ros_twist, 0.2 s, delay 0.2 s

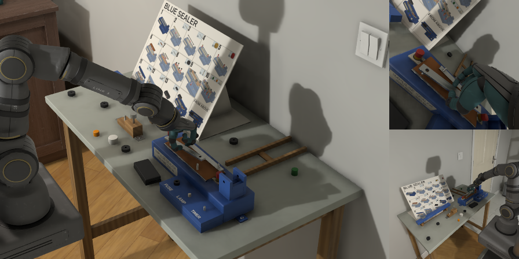R 463 -116 86, 0 0 -100, 100 1 0, 4, tips 13 28 90, 15 50 91, 5 38 52. Base. Camera -245 -1283 1018, 45 71 -54, 84 -54 0

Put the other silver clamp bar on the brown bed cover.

twist: {linear: {x: 0.003, y: 0.004, z: -0.008}, angular: {x: 0.10, y: 0.03, z: -0.11}}
gripper: {position: 0.000}
thumb: {thumb_x: 0.000, thumb_y: 0.000, thumb_z: 0.000}
index: {index_x: 0.000, index_y: 0.000, index_z: 0.000}
middle: {middle_x: 0.000, middle_y: 0.000, middle_z: 0.000}
cmd_vel: {linear: {x: 0.000, y: 0.000}, angular: {z: 0.00}}
